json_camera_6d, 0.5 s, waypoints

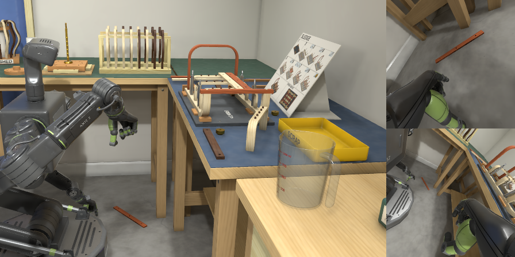R -237 48 1299, -3 94 33, 26 -31 92, 24, tips 17 19 106, 16 74 107, 6 43 74, -10 41 66, -21 39 59. L -568 486 2196, -9 97 24, -56 15 -82, 72, tips 15 12 123, 15 -106 124, 6 -44 75, -10 -40 66, -21 -39 60. Base. Camera 1264, 4 -94 -33
{"right": {"position": [-0.237, 0.048, 1.299], "rotation": [-0.965, -0.114, 0.237, 0.261, -0.307, 0.915], "gripper": 0.024, "thumb": [0.017, 0.019, 0.106], "index": [0.016, 0.074, 0.107], "middle": [0.006, 0.043, 0.074], "ring": [-0.010, 0.041, 0.066], "little": [-0.021, 0.039, 0.059]}, "left": {"position": [-0.568, 0.486, 2.196], "rotation": [0.826, 0.209, -0.523, -0.556, 0.154, -0.817], "gripper": 0.072, "thumb": [0.015, 0.012, 0.123], "index": [0.015, -0.106, 0.124], "middle": [0.006, -0.044, 0.075], "ring": [-0.010, -0.040, 0.066], "little": [-0.021, -0.039, 0.060]}, "base": [0.000, 0.000, 0.000]}

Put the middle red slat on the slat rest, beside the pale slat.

{"right": {"position": [-0.236, 0.047, 1.300], "rotation": [-0.965, -0.115, 0.237, 0.261, -0.304, 0.916], "gripper": 0.024, "thumb": [0.016, 0.019, 0.106], "index": [0.016, 0.074, 0.107], "middle": [0.006, 0.044, 0.073], "ring": [-0.010, 0.041, 0.066], "little": [-0.021, 0.039, 0.060]}, "left": {"position": [-0.569, 0.487, 2.196], "rotation": [0.826, 0.209, -0.523, -0.556, 0.152, -0.817], "gripper": 0.072, "thumb": [0.015, 0.012, 0.123], "index": [0.016, -0.105, 0.123], "middle": [0.006, -0.044, 0.075], "ring": [-0.010, -0.040, 0.066], "little": [-0.021, -0.039, 0.060]}, "base": [0.100, 0.095, -0.126]}
